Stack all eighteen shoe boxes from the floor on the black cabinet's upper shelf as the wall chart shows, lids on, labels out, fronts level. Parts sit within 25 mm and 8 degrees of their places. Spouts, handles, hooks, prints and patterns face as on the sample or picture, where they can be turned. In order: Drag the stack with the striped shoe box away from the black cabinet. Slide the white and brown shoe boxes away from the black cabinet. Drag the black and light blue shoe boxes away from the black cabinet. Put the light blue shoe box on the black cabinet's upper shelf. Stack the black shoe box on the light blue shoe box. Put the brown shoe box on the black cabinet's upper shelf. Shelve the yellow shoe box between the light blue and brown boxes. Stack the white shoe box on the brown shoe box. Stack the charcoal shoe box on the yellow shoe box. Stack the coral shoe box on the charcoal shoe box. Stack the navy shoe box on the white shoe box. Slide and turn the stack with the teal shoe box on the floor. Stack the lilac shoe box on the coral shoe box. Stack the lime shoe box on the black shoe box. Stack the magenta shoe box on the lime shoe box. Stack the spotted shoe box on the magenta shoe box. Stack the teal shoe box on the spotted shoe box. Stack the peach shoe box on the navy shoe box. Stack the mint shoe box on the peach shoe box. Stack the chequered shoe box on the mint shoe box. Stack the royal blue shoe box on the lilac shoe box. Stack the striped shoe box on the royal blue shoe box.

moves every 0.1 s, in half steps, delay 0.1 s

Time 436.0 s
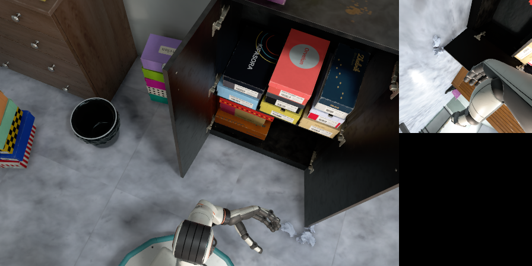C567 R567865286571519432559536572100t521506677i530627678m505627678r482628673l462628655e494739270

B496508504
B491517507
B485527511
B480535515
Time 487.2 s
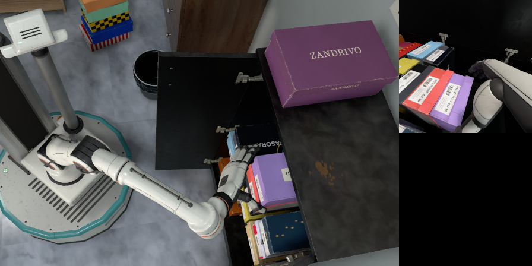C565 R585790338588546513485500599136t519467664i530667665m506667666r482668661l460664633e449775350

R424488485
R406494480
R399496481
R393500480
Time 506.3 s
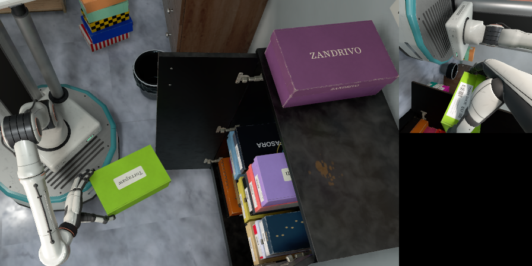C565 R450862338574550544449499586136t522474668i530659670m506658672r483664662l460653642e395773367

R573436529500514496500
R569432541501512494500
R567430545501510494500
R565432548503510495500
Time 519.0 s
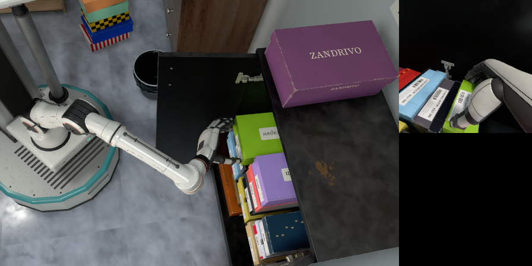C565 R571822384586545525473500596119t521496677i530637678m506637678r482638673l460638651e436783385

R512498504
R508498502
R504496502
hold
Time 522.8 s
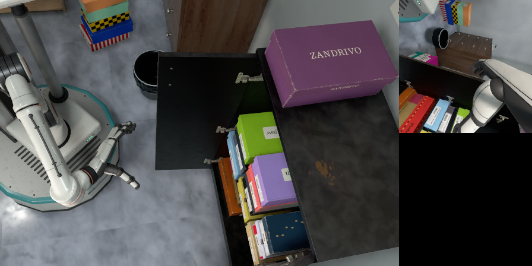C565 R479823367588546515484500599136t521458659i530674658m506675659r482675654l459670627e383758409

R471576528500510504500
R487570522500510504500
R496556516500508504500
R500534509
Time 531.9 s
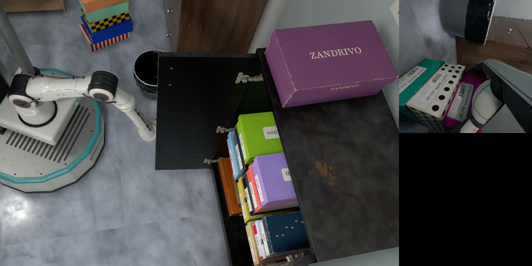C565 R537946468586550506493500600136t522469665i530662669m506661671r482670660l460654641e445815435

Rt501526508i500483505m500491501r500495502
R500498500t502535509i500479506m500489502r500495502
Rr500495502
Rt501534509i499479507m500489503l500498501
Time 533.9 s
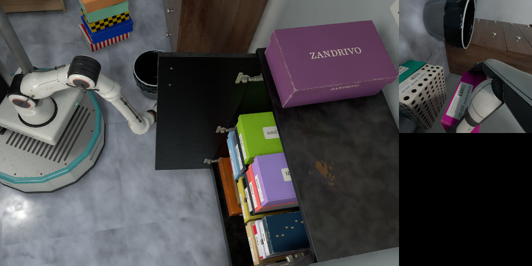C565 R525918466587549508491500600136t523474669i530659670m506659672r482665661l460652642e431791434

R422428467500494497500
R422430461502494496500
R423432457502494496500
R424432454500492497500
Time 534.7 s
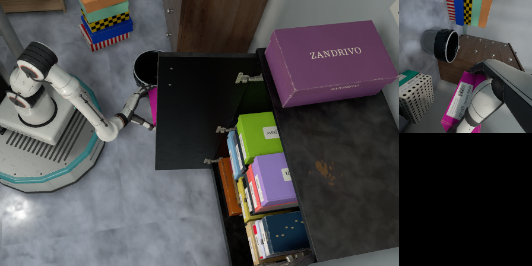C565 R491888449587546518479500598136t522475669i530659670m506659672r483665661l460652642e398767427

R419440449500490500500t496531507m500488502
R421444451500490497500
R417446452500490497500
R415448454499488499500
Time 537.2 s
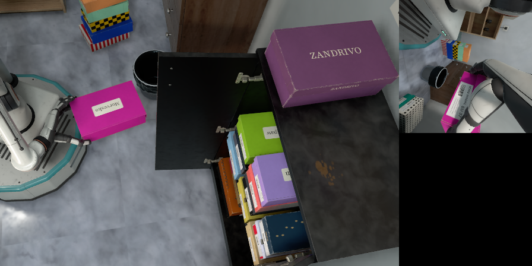C565 R416859413581544538458500591136t522475668i530659670m506658672r482665662l460652642e342758426

B452453503
B452454503
Rt495528506 B455457503
B459461503
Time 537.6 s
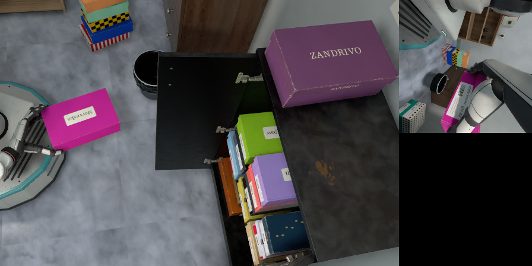C565 R390859401581544539457500590136t522475668i530659670m506658672r482665662l460652642e316758414

B464465502
B469470502
R500500500 B476477501
B484485501
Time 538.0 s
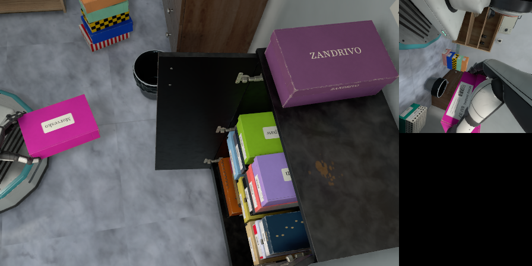C565 R371859392581543539456500590136t522475668i530659670m506658672r482665662l460652642e296758404

B492492501
B501497500
B509496500
B518492501
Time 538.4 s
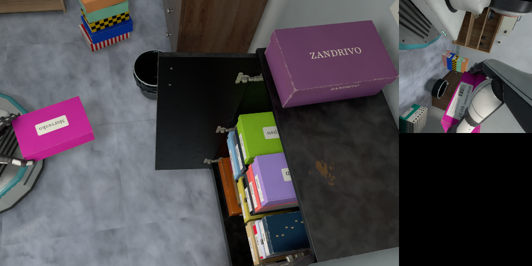C565 R368859390581544539456500590136t522475668i530659670m506658672r482665662l460652642e291758401

B526487502
B535484502
B542480502
B547478502
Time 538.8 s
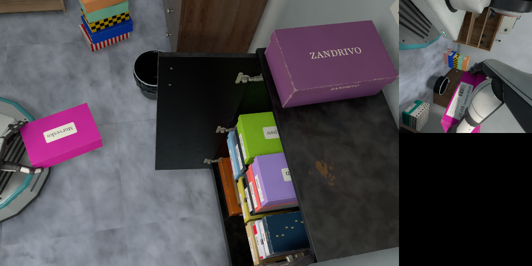C565 R379859381581544540456500590136t522474668i530659670m506658672r482665662l460652642e300758393

B553475502
Rt494528506i501478506m498487502r502494502 B557474503
B561472503
B561472503
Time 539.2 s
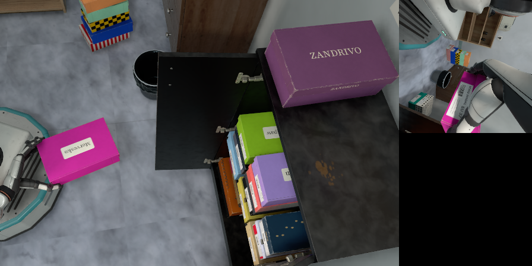C565 R398859365580544540455500589136t522474668i530659670m506658672r483664662l460652642e318758376

B562471503
Rt495528506r501496502 B561471503
B560472503
B556474503
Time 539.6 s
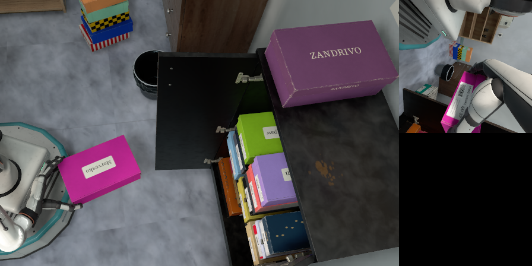C565 R421859346580544541454500589136t521474668i530658670m506658672r483665662l460652642e341758357

B550477503
B544480502
B537483502
B530486502
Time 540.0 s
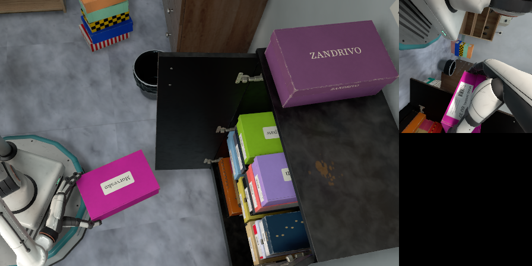C565 R439859332579544542453500588136t521474668i530658670m506658672r483665662l460652642e360758341

B522490501
B514494500
Rt496527506r500495502
hold
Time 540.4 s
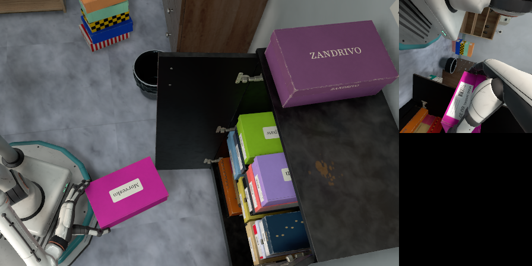C565 R446859326579544542453500588136t521474668i530658670m506658672r483665662l460652642e369758334

hold
hold
R503498500
R511488504
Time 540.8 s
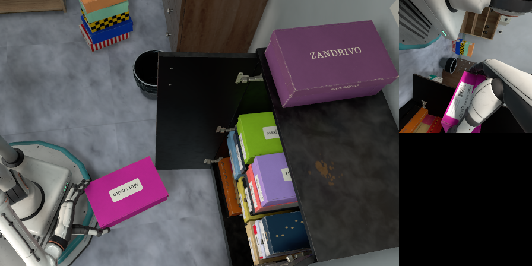C565 R446859326579544542453500588136t521474668i530658670m506658672r483665662l460652642e369758334

R525474508500502500500
R541458515500506500500
R552446522500506497500
R560434528500506497500t497527506
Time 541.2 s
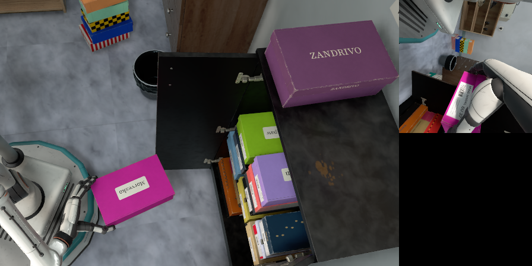C565 R453853329580545540456500590136t521474668i530658670m506658672r483665662l460652642e366758337

R564426533502508499500
R565424537503508497500
R562426540502506496500
R562424542502506496500
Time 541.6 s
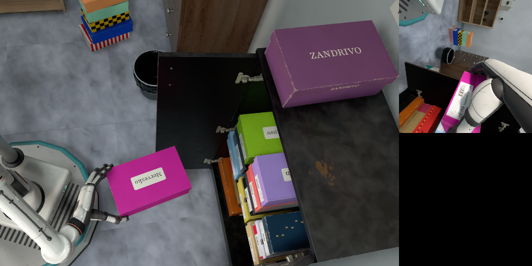C565 R467838336582545535461500592136t522474668i530658670m506658672r483665662l460652642e360758343

R560422544502508496500
R557420546502508496500
R554422549502508496500
R552422550502506496500
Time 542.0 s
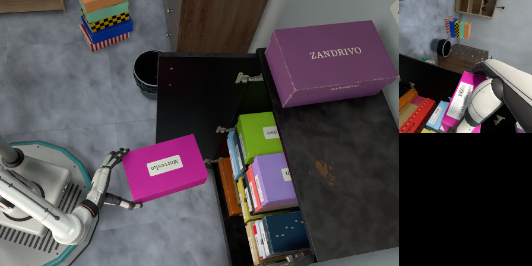C565 R480821346584545529467501594136t522474668i530658670m506658672r483665662l460652642e354759345

R551422551503506497500
R546420555503508497500
R542422556502508496500t497526506i501479507m498487503r500495502
R538424554502506496500
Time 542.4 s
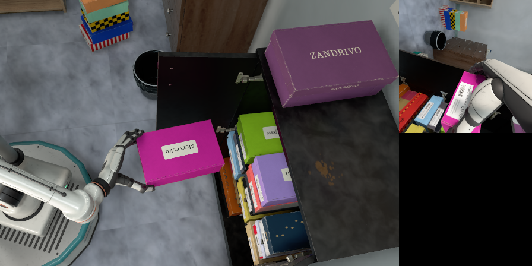C565 R491805357586546524473500596136t522474668i530658670m506658672r483665662l460652642e351759344

R533432548502506496500
R522446539
R512462527503502495500
R506480513
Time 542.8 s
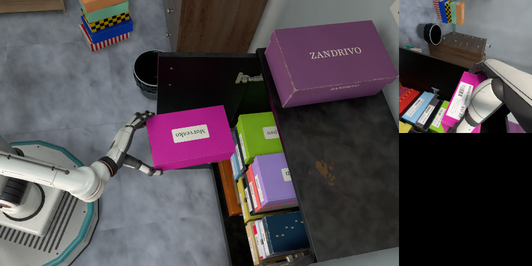C565 R498792367587545520477501597136t522474668i530659671m506658673r483664662l460652642e351759341

R503492503
hold
hold
hold
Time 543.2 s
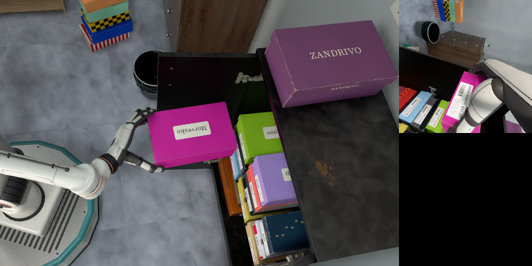C565 R498790368588544521477500597136t522474668i530659671m506658673r483664662l460652642e351759341

hold
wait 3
R506498500500500500500
R514498501
R527498504
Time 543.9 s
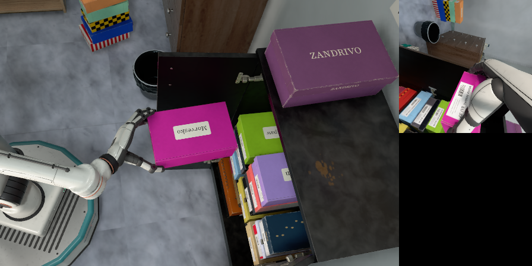C565 R499790368587544521477500597136t522474668i530659671m506658673r483664662l460652642e351759341

R538498505
R549498509
R557502509
R563506510
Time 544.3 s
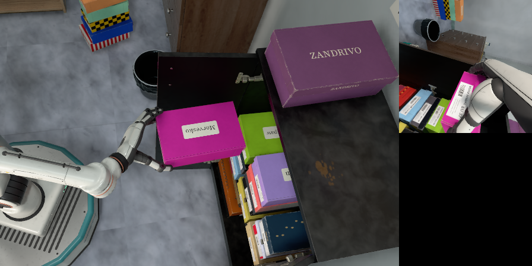C565 R507790369587544521477500597136t522474668i530659671m506658673r483664662l460652642e359758339

R566506510
R566506513
R567508512
R567508512
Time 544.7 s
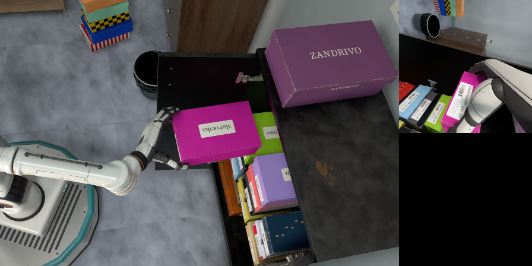C565 R522792372587545521477500597136t522474668i530659671m506658673r483664662l460652642e373758338

R567506512
R566506513
R563506510t496525506i501478506m499487502r499495502
R559504508
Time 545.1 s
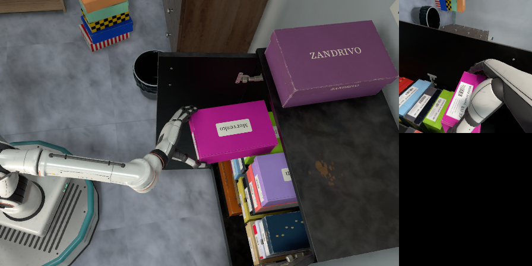C565 R537794375587545521477500597136t522474668i530659671m506658673r483664662l460652642e388761337

R555502506
R548502507
R544500505
R535502505
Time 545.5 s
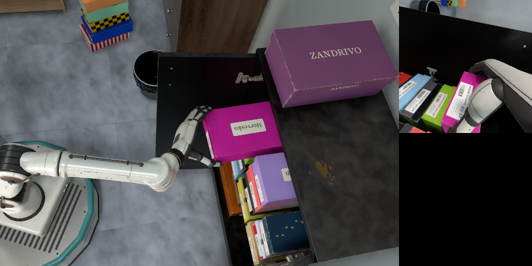C565 R549796377587545521477500597136t522474668i530658671m506658673r482664662l460652642e400765337

R529502504
R518502503
R511502501
hold
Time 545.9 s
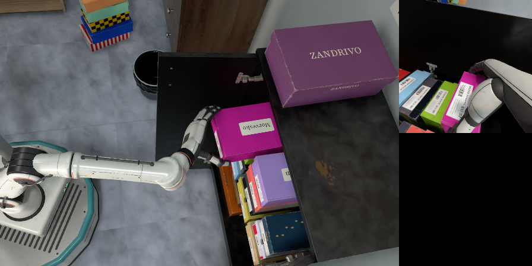C565 R556797378587545521477500597136t522474668i530658671m506658673r482664662l460652642e407768337

hold
hold
R499498498
hold
R499502498
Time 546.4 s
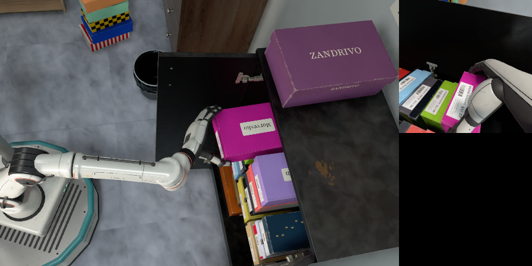C565 R557798378587544521477500597136t522474668i530658671m506658673r482664662l460652642e408768337

R499506498
R499508498
R497508500
R497508500m499487502r501496502
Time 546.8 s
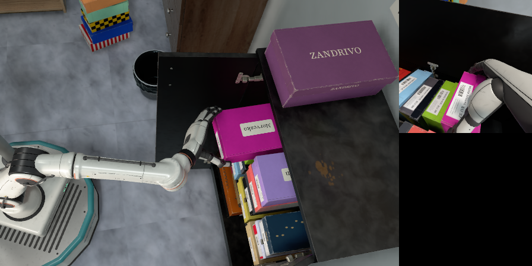C565 R557799378587544521477500597136t522474668i530658671m506658673r482664662l460652642e408769337

R497508500
R499508498
R499510498
R499496498
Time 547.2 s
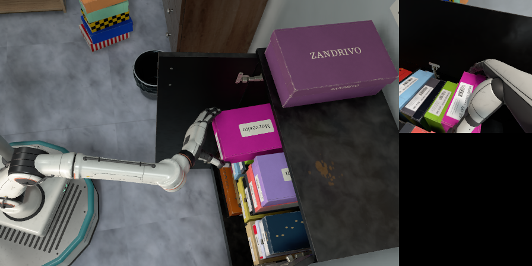C565 R557801378588544521477500597136t521474668i530658671m506658673r483664662l460652642e407768337

hold
hold
hold
hold
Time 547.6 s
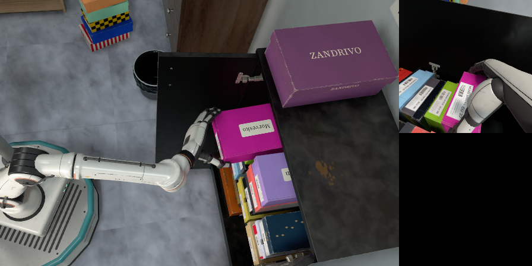C565 R557801378588544521477500597136t521474668i530658671m506658673r483664662l460652642e408768337

R497498500t498525506i500479506r499495503
Ri500481506m499488502r499495502
Rt499511504i500492503m500495501r500498501
Rt500499500i501500500m501500500r501500500
Rt499499499i500501499m500501499r500501499l500501499
Rt500499499i500501499m500501499r500502498l500502498
R499498498t506499499i500501499m500502498r500502498l500503498
Rt502497497i500502497m500503497r500504497l500505497
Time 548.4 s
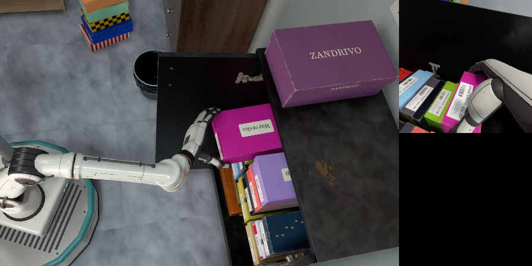C565 R557801378588544521477500597136t521471667i530662669m506660672r483667661l460653642e407768337

Rt499490495i500509492m500511490r500510492l500513490
Rt497487489i499512489m500513489r499512490l500512489
Rt498491492i500510492r499507493l499509492
Rt500497497i500504497m500504497r499501499l499506494
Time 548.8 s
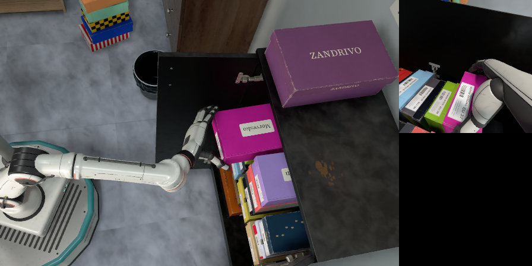C565 R557801378588544521477500597136t522461662i530670661m506671662r483677653l460665632e408768337

Rr500498503
Rr500497504l499503497
R494498500
R490498498
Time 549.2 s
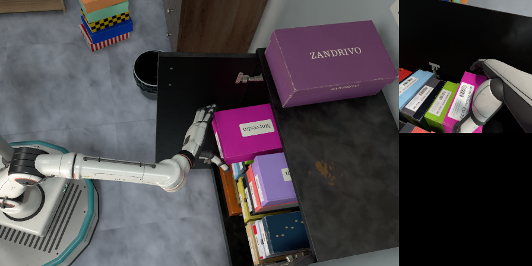C565 R557801378588544521477500597136t522458659i530674658m506675659r482677653l459671626e408768337

R481496495
R471496493
R462496492
R457498492t500500501i500500501m500499501r500498501l501498502
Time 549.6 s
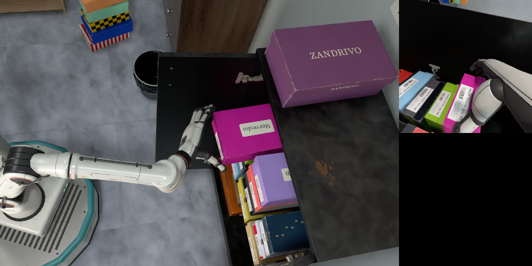C565 R553801377588543521477500597136t522458659i530674658m506675659r482676654l459671626e404766337

R460498492t500507505i500494506m500494506r500493506l502493507
R465498493498498501500t500512508i500488510m500488510r500488510l501488511
R476500494t500511507i500487510m500488510r500488510l501488510
R485498494501498502500t500507504i500487509m500487509r500487509l500488509
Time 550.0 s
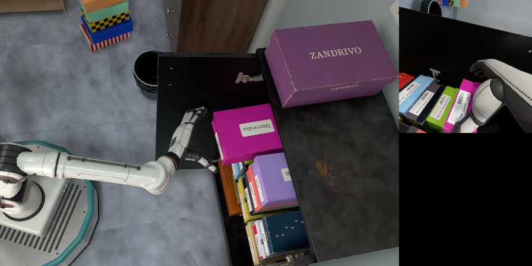C565 R545801376588543521477500597136t522464664i530668664m506669665r482669660l460664633e396763337

R489498496501496502500i500488508m500488508r500487508l500489508
R489496496t500502501i500488507m500487506r500487506l500490507
R491496495t500505503i500487506m500488504r500488503l500490506
R491498495500498500500t500509505i500487503m500488501r500489501l501490505
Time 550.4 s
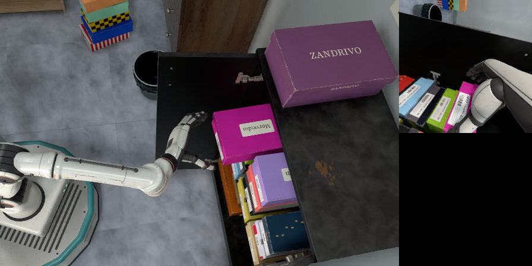C565 R542801375587544523475500597136t522472668i530653675m506652676r483652671l460649645e394763336

R490498498t500510505i500489501m500489500r500494500
R490498498500498500500t500512505i500496499m500495500r500494500l500498501
Rt500511504i500498500m500497501r500496500l500501500
R496498498500498500500t500509502m500498500
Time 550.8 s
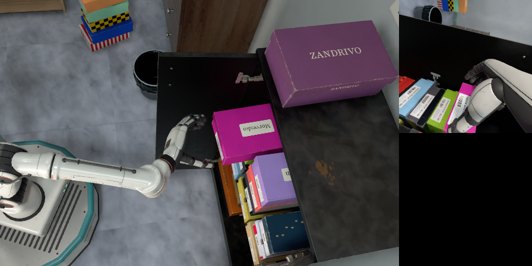C565 R541801375587544524474500596133t521484674i530638678m506638678r483641672l461639650e393762336

R499498498t500508501i500498500l500499501
R502498499t500506500l500497501
R504498499t500504501i500498500m500499500l500498501
R506496500t500501500i500501500m500501500
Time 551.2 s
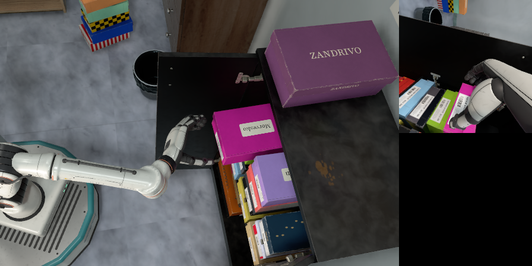C565 R541801375586544525473500596119t522495677i530636678m506636678r483638672l461639650e394762336

R508496501i500501500
R510496502
R513498503
R515496503
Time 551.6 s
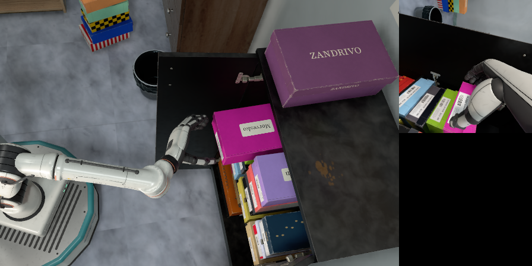C565 R543801375586544525473500596118t522496677i530637678m506637678r483638672l461638650e396763336

R517496504
R519498505500500500500
R524498506
R529496507
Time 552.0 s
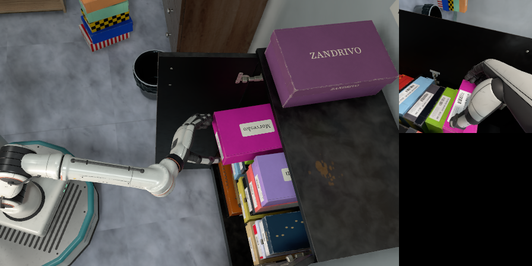C565 R547801376586544525473500596119t522496677i530637678m506637678r483638672l461638650e400765336

R536498512
R543498514r499499501
R545498517
R545496517
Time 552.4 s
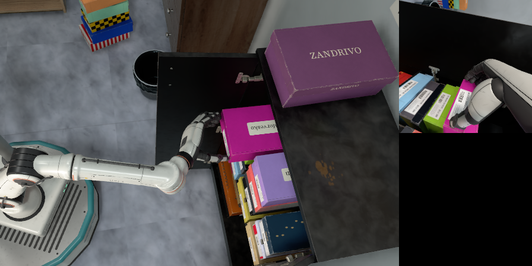C565 R555801379586545525473500596119t522496677i530637678m506637678r482638672l461638650e408769336

R545496517
R547496515
R541498515r500500499
R534498513
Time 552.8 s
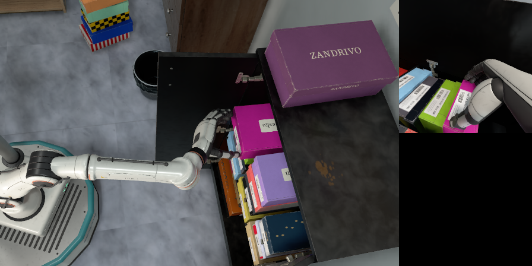C565 R566801382586545524473500596119t522496677i530637678m506637678r482637673l461638650e419776337

R527496511
R522496508
R514498504
R508498501
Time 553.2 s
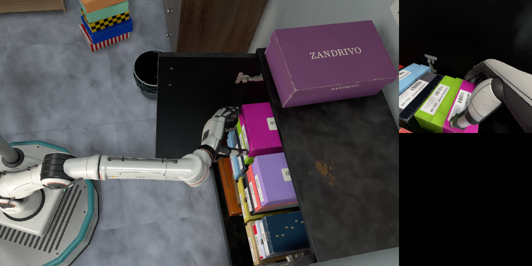C565 R572801385586545525473500596119t522496677i530637678m506637678r482637672l461638650e426782338

R503496500
R500496500
hold
hold
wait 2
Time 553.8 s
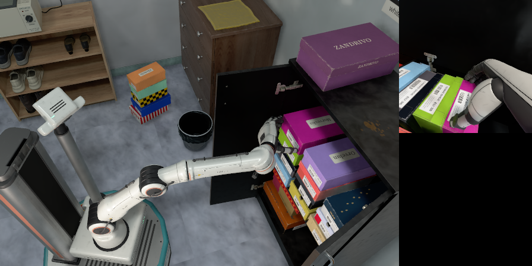C550 R596773469583544534462500592119t522496677i530637678m506637678r482637672l461638650e456755406

R499496498
R499494498t499500500
hold
hold
R491498497
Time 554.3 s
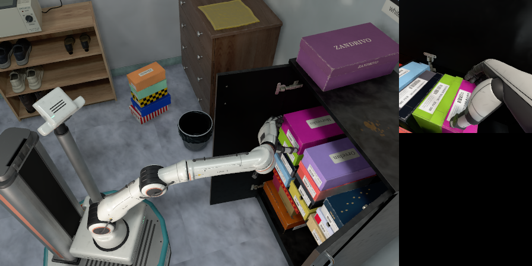C550 R596773469583544534462500593119t521496677i530637678m506637678r482637672l461638650e456756406

R481498493
R472496490
R463496488
R458496487
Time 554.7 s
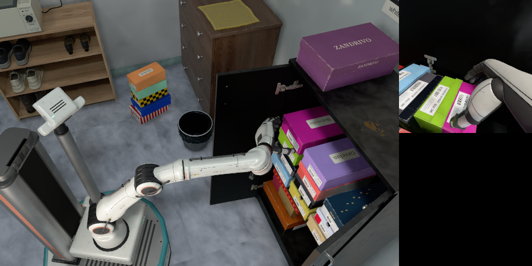C550 R592773467583544534462500593119t521496677i530637678m506637678r482637672l461638650e452752405

R457498485
R465500490
R474498493
R485498496
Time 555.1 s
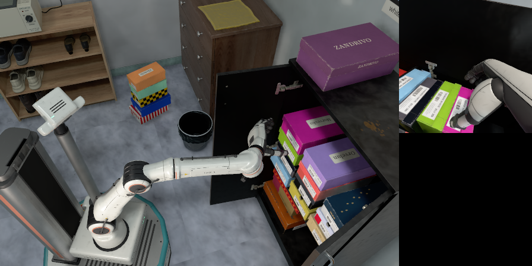C550 R584773465583544534462500593119t521496677i530637678m506637678r482637672l461638650e443745403

hold
hold
hold
R483502492500496500500t500497500i500503500m500503500r500503500l500502499
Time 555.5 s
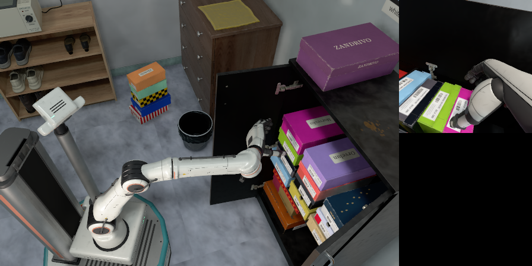C550 R583773465583544534462500593119t521496677i530637678m506637678r482637672l461638650e441744403

R465510483500492500500t500491499i500504501m500509500r500509500l500506497
R446514473500488500500t500487498i500513498m500513499r500514499l500510494
R432520466498486501500t501485494i500516494m500516496r500516496l501508495
R418524463499484503500t500483492i500516492m500516492r501514494l500512492
